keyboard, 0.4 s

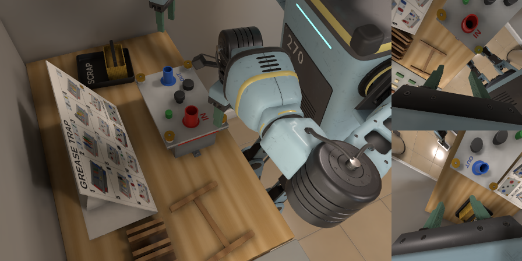R -66 598 848, 0 100 0, -40 0 -92, 60. L 103 598 484, 0 100 0, 63 0 78, 60. Base. Camera 1705, 4 81 58, 100 -5 0

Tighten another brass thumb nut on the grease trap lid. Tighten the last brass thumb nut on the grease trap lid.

esc
